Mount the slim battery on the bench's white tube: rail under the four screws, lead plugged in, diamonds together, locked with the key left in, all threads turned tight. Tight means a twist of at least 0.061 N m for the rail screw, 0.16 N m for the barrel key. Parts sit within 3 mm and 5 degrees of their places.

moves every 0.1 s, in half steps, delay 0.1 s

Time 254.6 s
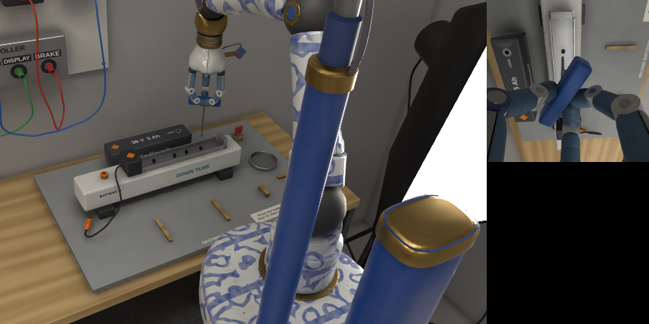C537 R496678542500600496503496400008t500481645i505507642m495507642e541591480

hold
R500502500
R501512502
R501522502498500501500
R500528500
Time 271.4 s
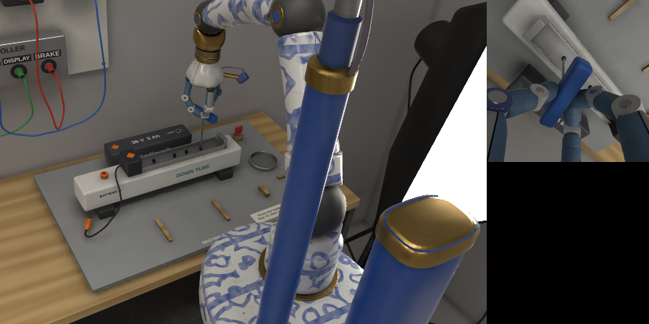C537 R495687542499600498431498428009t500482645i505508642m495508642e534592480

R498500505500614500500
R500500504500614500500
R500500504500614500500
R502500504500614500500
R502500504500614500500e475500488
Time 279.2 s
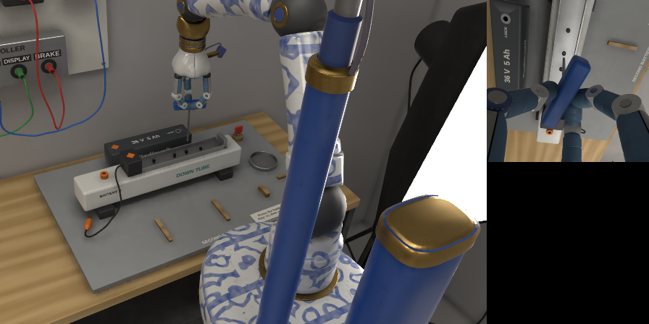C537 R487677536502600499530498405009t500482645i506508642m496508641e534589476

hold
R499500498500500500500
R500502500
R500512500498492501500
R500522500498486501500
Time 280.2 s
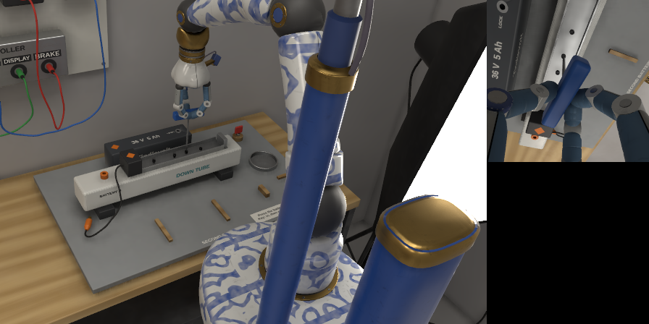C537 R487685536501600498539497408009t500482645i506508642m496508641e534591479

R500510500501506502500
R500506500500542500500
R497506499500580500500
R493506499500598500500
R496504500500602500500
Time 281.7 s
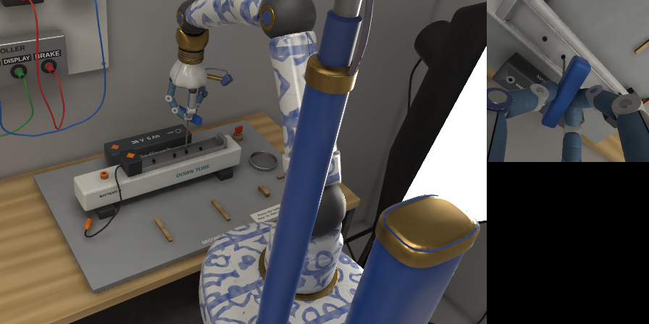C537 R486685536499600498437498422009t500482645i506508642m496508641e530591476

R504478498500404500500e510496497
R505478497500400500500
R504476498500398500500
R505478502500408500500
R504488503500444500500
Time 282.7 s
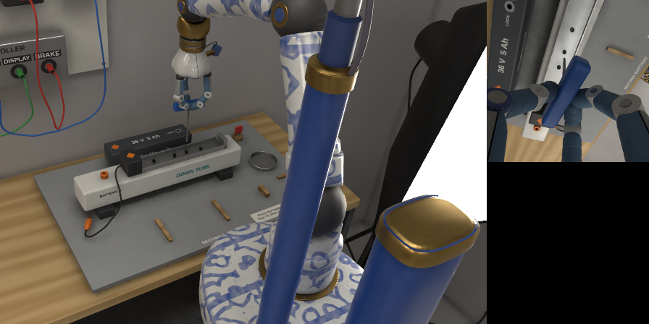C537 R487679536501600498540498408009t500482645i506508642m496508641e535590477

R500526500
R500526500
R501520502
R501512502
R500510500
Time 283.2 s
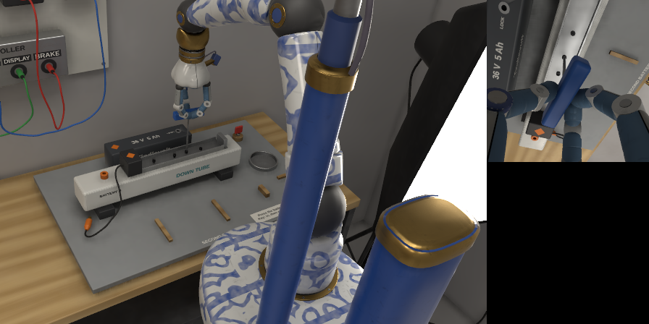C537 R487685536502600499540498408009t500482645i506508642m496508641e534591478

R499510498501508502500
R497506499501542502500
R497504499500580500500
R496504500500598500500
R496502500500602500500
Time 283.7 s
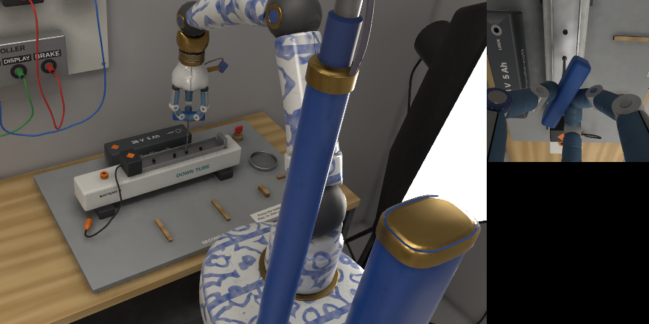C537 R487686536500600499490499400009t500482645i506508642m496508641e532591477

R496500502500602500500
R496500502500594500500
R498500501500558500500
hold
hold
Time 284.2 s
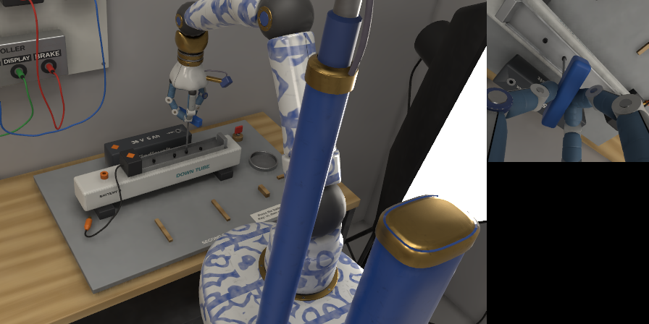C537 R486686536500600499432499427009t500482645i506508642m496508641e529591476

hold
R499500503500546500500
R497500504500592500500
R497500504498608501500
R500500504498610501500
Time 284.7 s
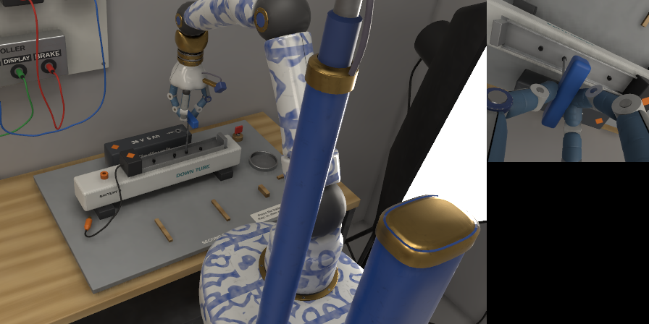C537 R485686537499600499407499463009t500482645i506508642m496508641e527591475

R501500506500610500500
R500500504500610500500
R502500504500610500500e477502488
R502500504499610498500
R504500503500608500500
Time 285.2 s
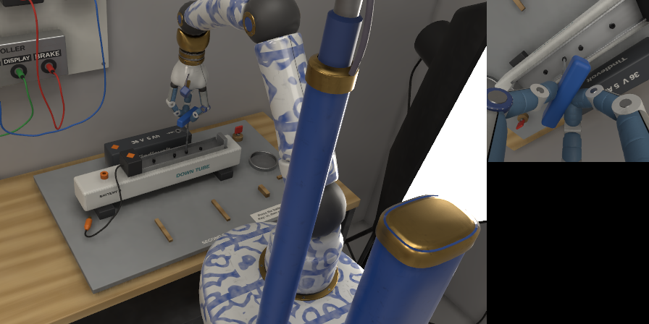C537 R486686538499600499429500570009t500482645i506508642m496508641e521592472

R505500502500608500500
R505500502500610500500
R504500500500610500500
R504500498500608500500
R505500497500610500500
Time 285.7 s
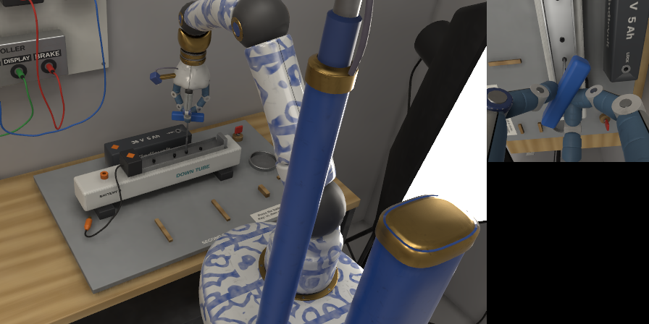C537 R487686539499600501524499597009t500482645i506508642m496508641e517592469

R505500497500610500500
R503500496500610500500
R503500496500610500500
R502500495500610500500e471510484
R502500495500608500500
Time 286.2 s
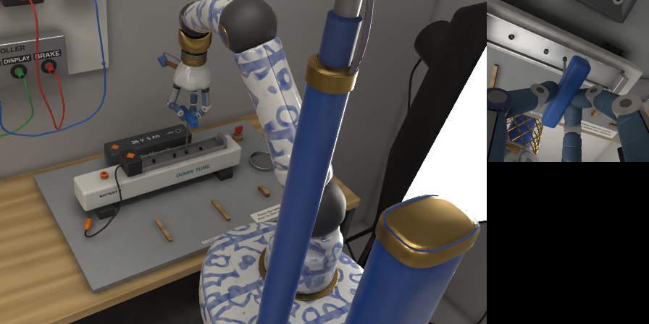C537 R488686538500600501593499537009t500482645i506508642m496508641e513593466

R500500496500600500500
R499498498500564500500
R500494500
R500490500
R500488500500492500500
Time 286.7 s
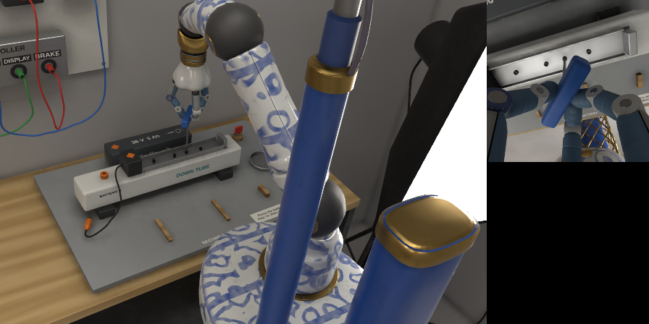C537 R488686537501600500598499478009t500482645i506508642m496508641e508595463

R501490502500450500500
R500494504500406500500
R501494506500386500500
R498494505500384500500
R497494504498384501500
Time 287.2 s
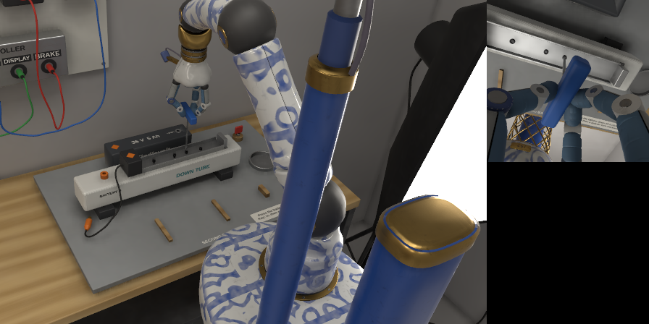C537 R488684538500600501583499556009t500482645i506508642m496508641e514592466

R497494504498382501500
R496494502500384500500
R496494500500384500500
R496494500500382500500
R496494500500382500500
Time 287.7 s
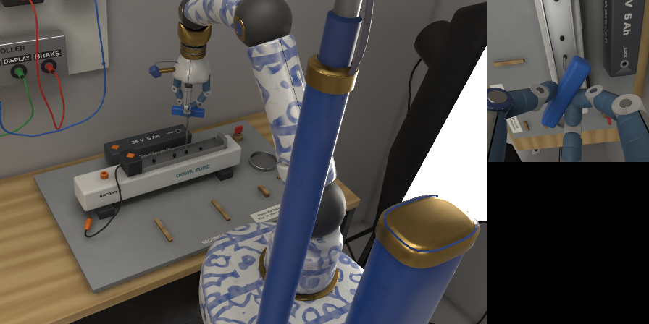C537 R487682538499600501497499600009t500482645i506508642m496508641e519591469

R495494498498384501500e512498509
R496494497498384501500
R496496497500382500500
R498494496500382500500
R499494494500382500500
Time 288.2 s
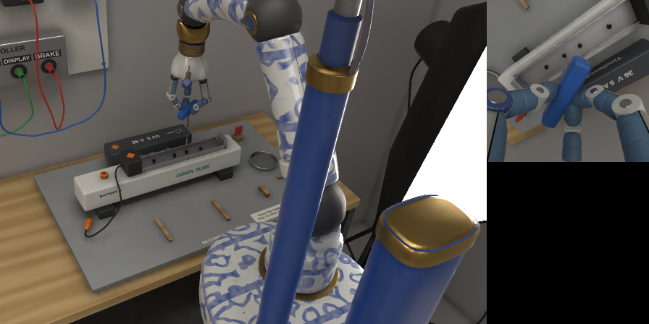C537 R486681538499600499405499530009t500482645i506508642m496508641e524590472

R499494494500382500500
R500494496500384500500
R503494496500384500500
R504494495500382500500
R504494495500382500500
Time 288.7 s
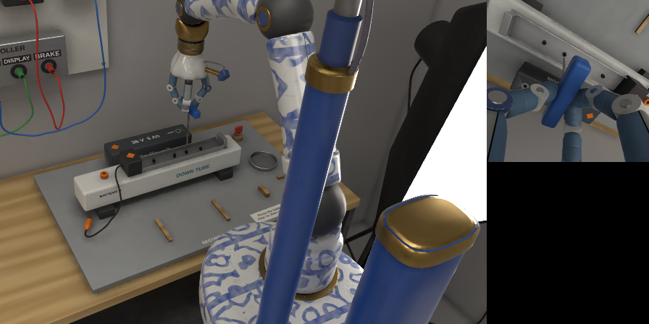C537 R486679537500600498423499436009t500482645i506508642m496508641e528590474

R504494498500382500500
R504494500500384500500
R504494500500384500500e511500503
R504494500500392500500
R504496500500432500500
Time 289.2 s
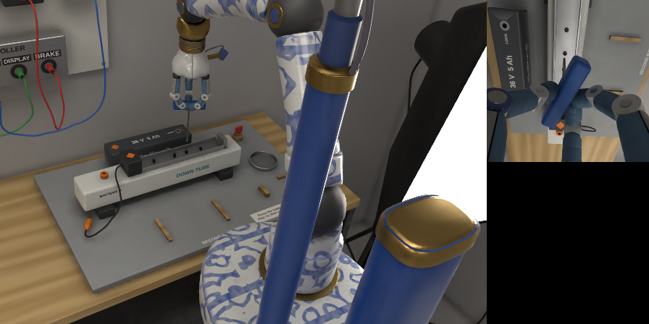C537 R487678536501600499533499406009t500482645i506508642m496508641e533589475

R502498499500476500500
hold
hold
R500512500
R500524500500500500500
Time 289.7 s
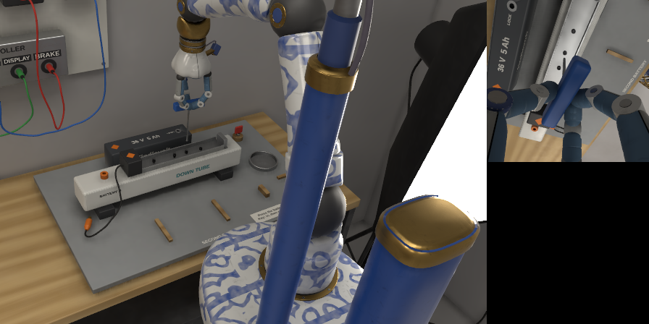C537 R487678536501600499543499410009t500482645i506508642m496508641e534589475

R500530500
R500528500
R500518500
R502512499
R502510499
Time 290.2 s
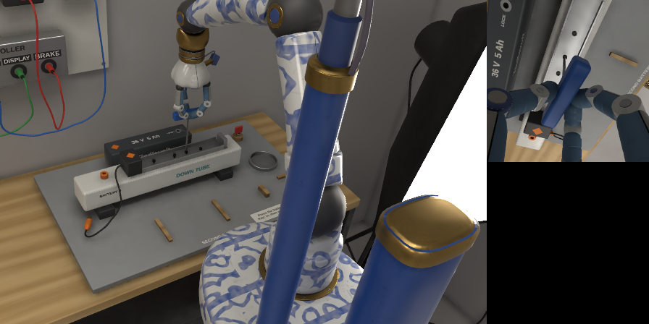C537 R487685536501600499543499410009t500482645i506508642m496508641e533590478

R500510500
R500506500
hold
hold
R498500501500548500500
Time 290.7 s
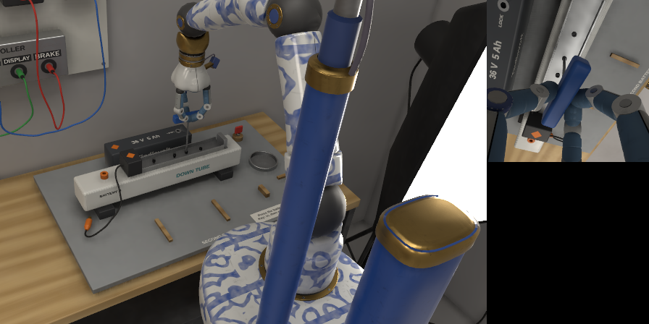C537 R487686536501600499543499410009t500482645i506508642m496508641e533591478

R496500500500598500500
R494500501500616500500
R495500503500618500500
R496500502500618500500
R496500502500618500500
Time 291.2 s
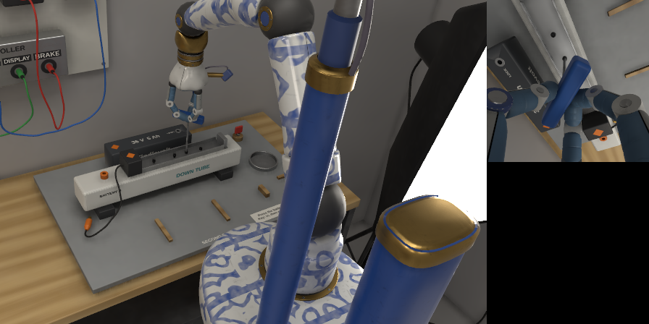C537 R486686536500600498444499417009t500482645i506508642m496508641e528591476

R497500504500618500500
R498500505500616500500e476502490
R498500505500616500500
R498500505500618500500
R503500505500618500500
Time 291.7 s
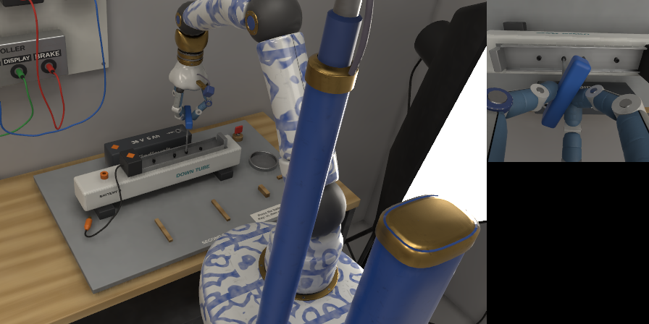C537 R485686537499600499400499503009t500482645i506508642m496508641e524591474

R503500505500616500500
R502500504500618500500
R504500503500618500500
R505500502500616500500
R505500502500616500500
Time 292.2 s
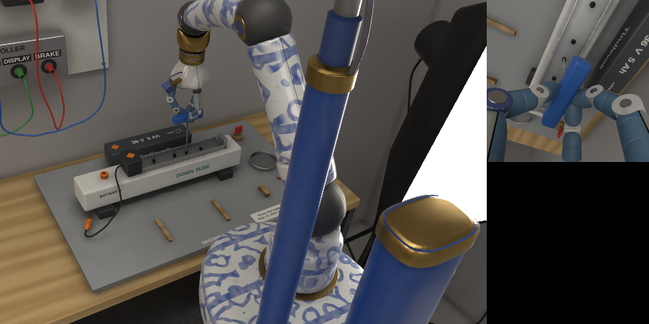C537 R486686539499600500459499591009t500482645i506508642m496508641e519592471

R504500500500616500500e475504484
R505500497500618500500
R505500497500618500500
R505500497500616500500
R504500495500616500500
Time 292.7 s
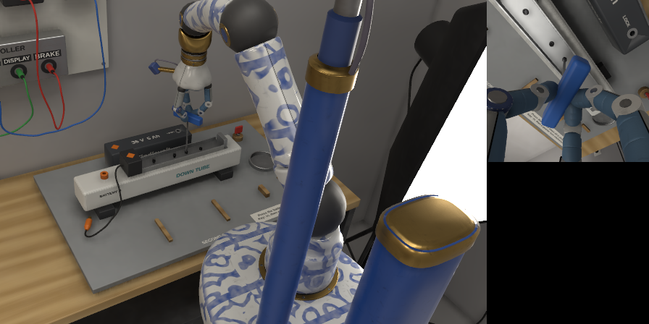C537 R488687538500600501572500569009t500482645i506508642m496508641e512593467

R502500495500618500500
R499500494500618500500
R499500494500608500500e467516482
R500498496500566500500
R500494500500522500500
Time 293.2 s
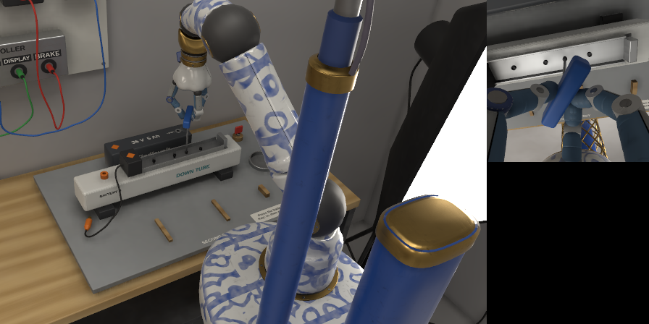C537 R488686537501600500598499480009t500482645i506508642m496508641e505596463

R501492502500504500500
R500490500500492500500
R501490502500450500500
R501492506500406500500
R500494504500386500500
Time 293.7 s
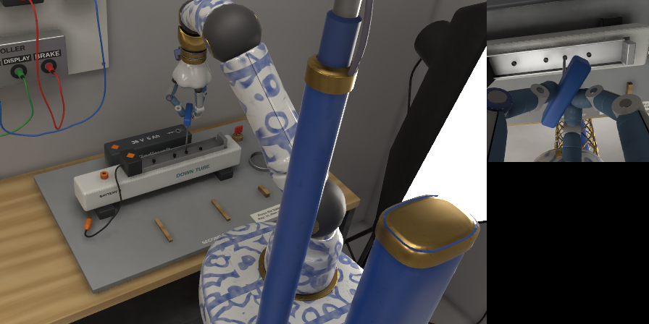C537 R488685537501600500600499505009t500482645i506508642m496508641e507595463

R497494504500384500500
R497494504500384500500
R496494505500382500500
R496494502498382501500
R496494502498384501500
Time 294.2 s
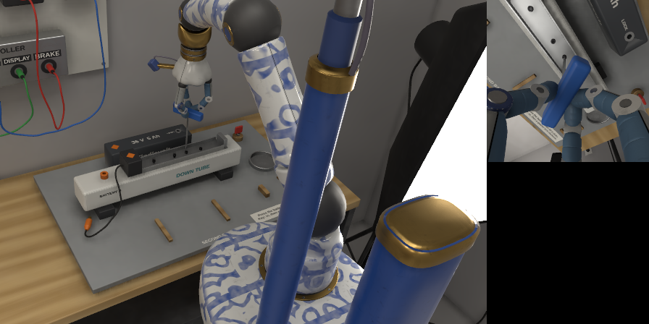C537 R487683539500600501529499596009t500482645i506508642m496508641e516592468

R496494500501384502500
R495494498500382500500
R495494498500382500500
R495494498498384501500
R498494496500384500500e511498508
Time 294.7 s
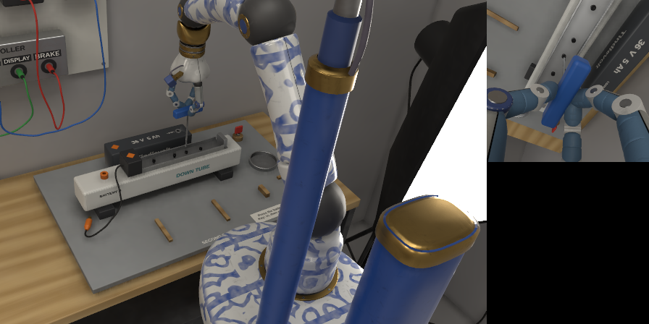C537 R486682538498600500435499576009t500482645i506508642m496508641e521591470

R498494496500384500500
R497494495500382500500
R500494496500382500500
R502494495500382500500
R502494495500384500500
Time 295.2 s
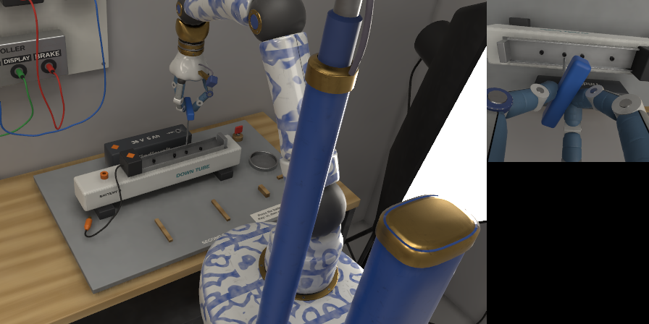C537 R485680537499600498403499475009t500482645i506508642m496508641e525590472

R503494496500384500500
R504494495500382500500
R505494497500382500500
R505494497500384500500
R504494500500384500500
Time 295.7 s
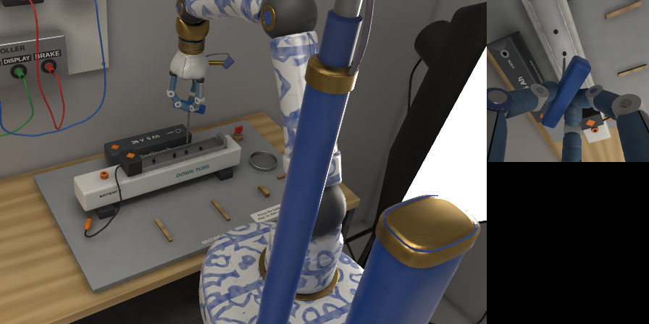C537 R487678536501600499492499400009t500482645i506508642m496508641e531589474

R504494500500392500500
R504496500500432500500
R503498501500476500500
R500500500
hold
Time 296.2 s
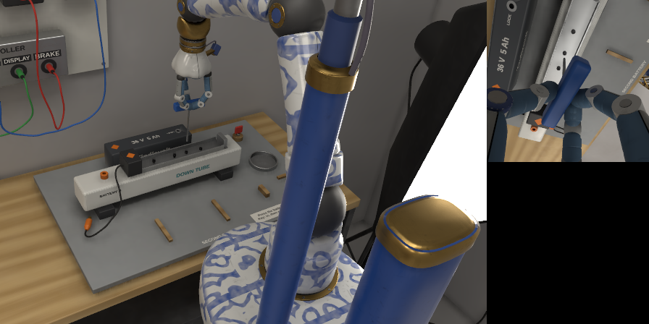C537 R487678536501600499543499410009t500482645i506508642m496508641e533589475

R500502500e494500497
R500512500500500500500
R500522500
R500528500
R500526500
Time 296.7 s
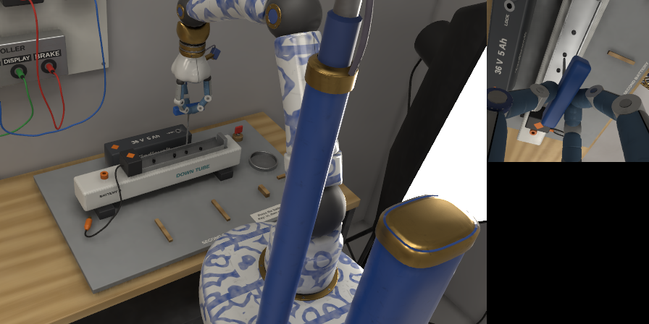C537 R487682536501600499543498410009t500482645i506508642m496508641e532590476

R500520500
R500514500
R500510500
R500508500500498500500
R502506499
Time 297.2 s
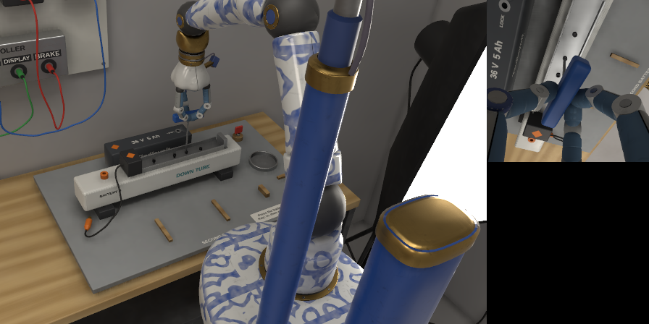C537 R487686536501600499543499410009t500482645i506508642m496508641e531591477

hold
hold
hold
R497500499500550500500
R496500500500600500500
R494500501500616500500
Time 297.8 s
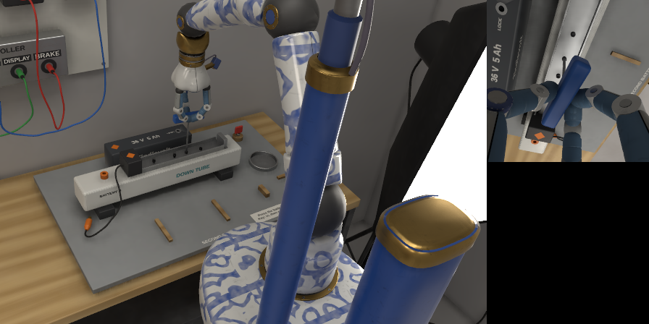C537 R487686536501600499519499402009t500482645i506508642m496508641e530591477

R494500501500616500500
R495500503500618500500
R496500502500618500500
R497500504500616500500
R498500505500618500500e475504488
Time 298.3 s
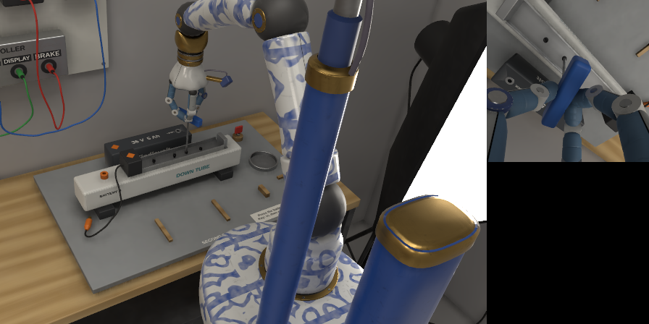C537 R486687537500600498427498431009t500482645i506508642m496508641e526591475

R498500505500618500500
R500500504500618500500
R503500505500616500500
R503500505500616500500
R502502504500616500500
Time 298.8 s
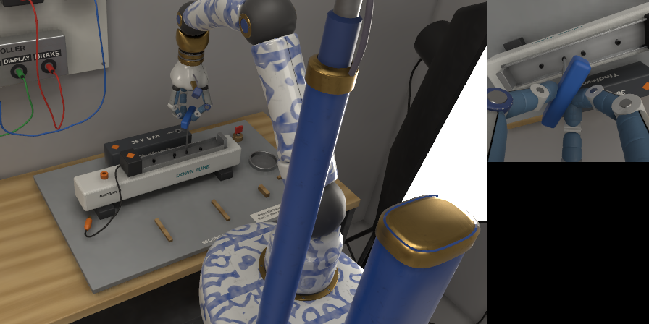C537 R486687538499600499407499536009t500482645i506508642m496508641e521592472

R504502503500618500500
R505500502500618500500
R505500502500616500500
R504502500500618500500e473506485
R505502497500618500500
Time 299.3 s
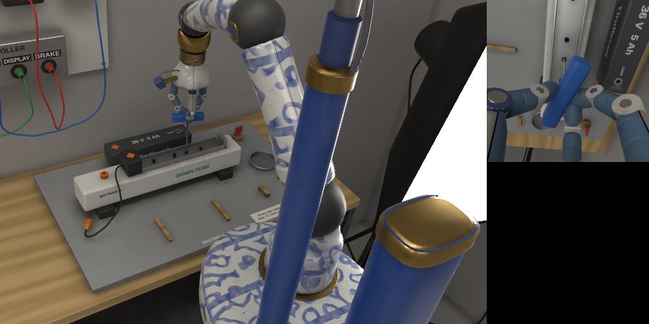C537 R487687539499600500491499600009t500482645i506508642m496508641e516593469

R505502497500616500500
R505502497500616500500
R503502496500618500500
R502502495500618500500
R501502493500616500500e465516483
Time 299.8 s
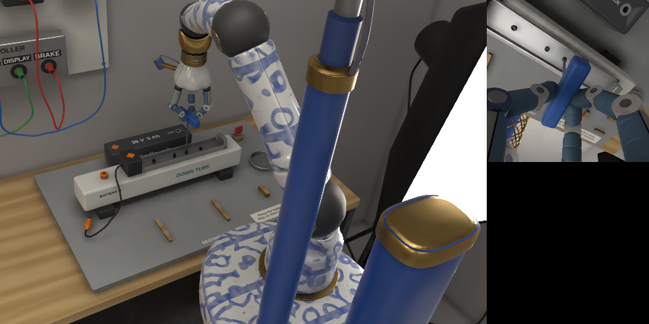C537 R488687538500600501591499541009t500482645i506508642m496508641e508595464

R499500494500608500500
R498498496500568500500
R500496500
R501492502
R501488502500492500500
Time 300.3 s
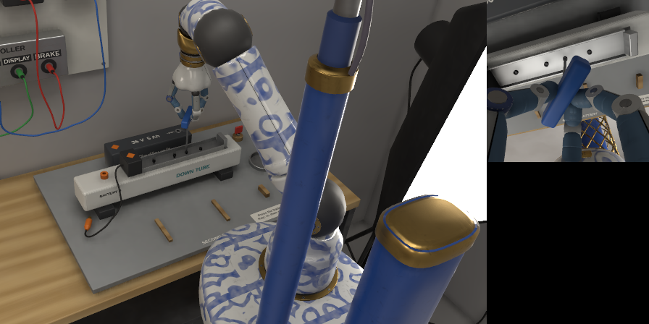C537 R488687537501600500598499479009t500482645i506508642m496508641e503597462

R501490502500450500500
R502494504500406500500
R500494504500386500500
R497494504500384500500
R496494505500382500500
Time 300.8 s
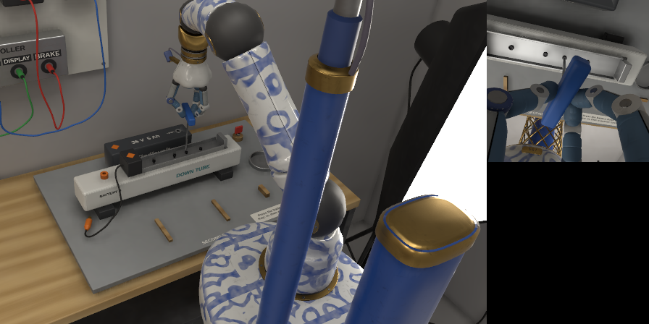C537 R488684538501600501588499547009t500482645i506508642m496508641e510594464

R496494505498384501500
R497494504498384501500
R496494502500384500500e519494510
R496492500501382502500
R495494498498382501500
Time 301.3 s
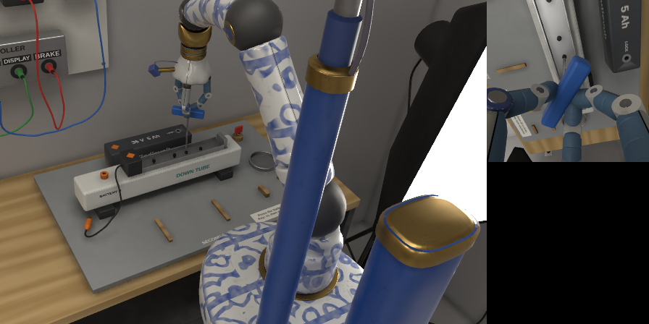C537 R487683539499600501496499600009t500482645i506508642m496508641e517592468

R496494497500384500500
R495494498500384500500
R495494496500382500500
R497494495500382500500
R500494496500382500500
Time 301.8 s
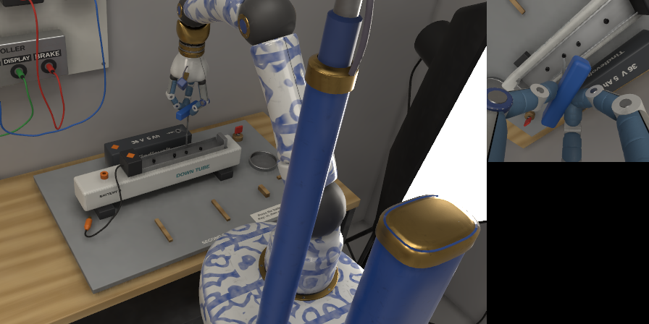C537 R485681538498600499413499550009t500482645i506508642m496508641e521591471

R500494496500384500500e510498506
R500494496500384500500
R502494495500382500500
R504494495500382500500
R504494495500384500500
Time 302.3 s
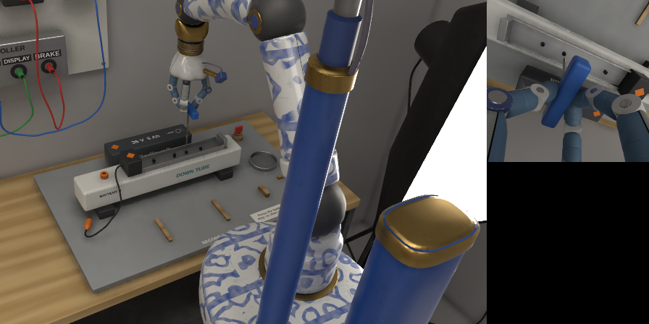C537 R485680537500600498417499444009t500482645i506508642m496508641e526590472

R505494497500384500500
R506494499500382500500
R504494500500384500500
R504494500500392500500
R503496501500432500500
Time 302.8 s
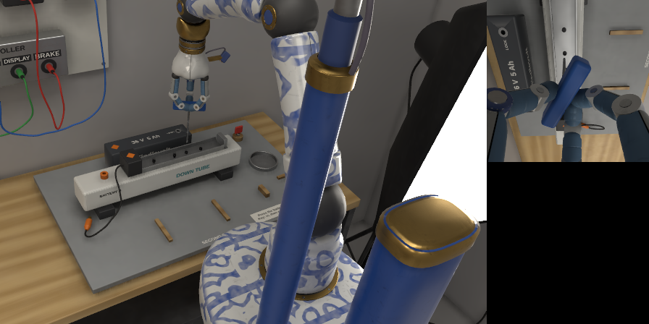C537 R487678536501600499524499403009t500482645i506508642m496508641e532589474

R502500499500476500500
hold
R500500500500500500500
hold
R500500500
R500510500
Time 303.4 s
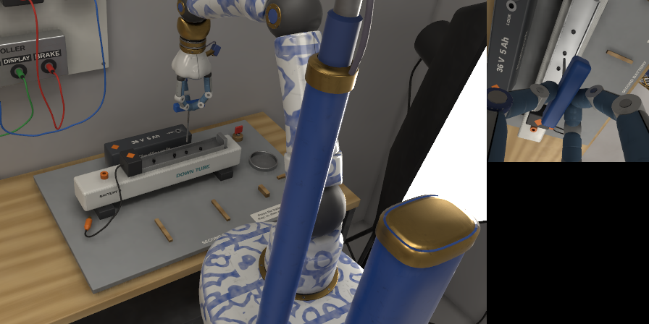C537 R487678536501600499544499410009t500482645i506508642m496508641e532589475

R500522500
R500528500
R500526500
R500518500
R500512500
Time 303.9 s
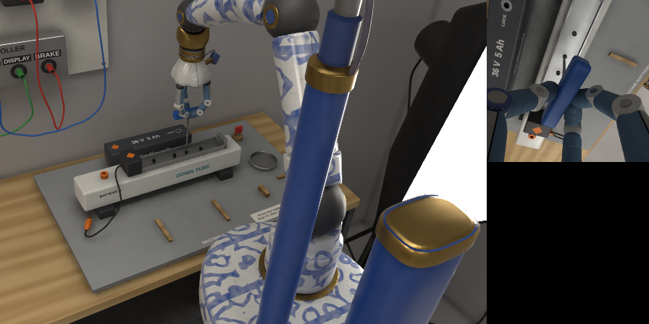C537 R487685536501600499543498410009t500482645i506508642m496508641e531590477

R500510500
R500510500
hold
hold
R500500500
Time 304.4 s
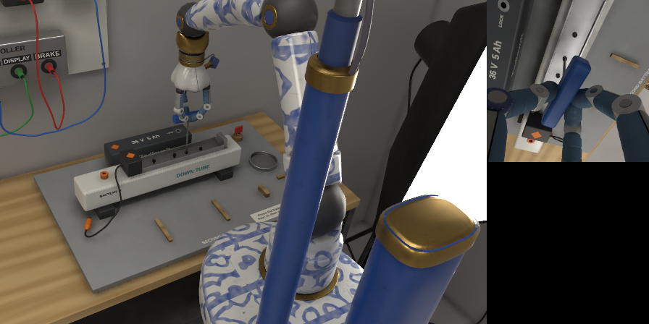C537 R487687536501600499543498410009t500482645i506508642m496508641e531591477

hold
R500500500500508500500
R497500499500550500500e485500490
R495500498500594500500
R495500498500614500500
R496500502500616500500
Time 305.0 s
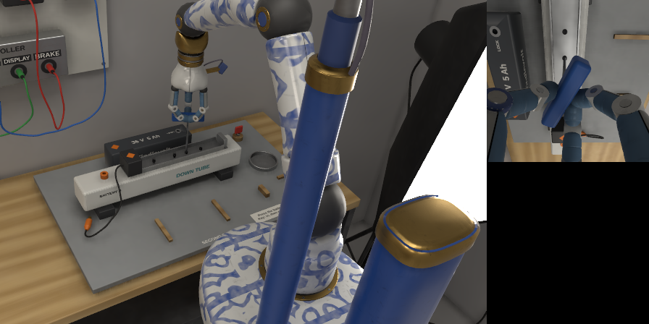C537 R486687536501600498497498400009t500482645i506508642m496508641e528591476

R497500504502616499500
R496500505500618500500
R497500504500618500500
R498500505500616500500
R498500505500616500500
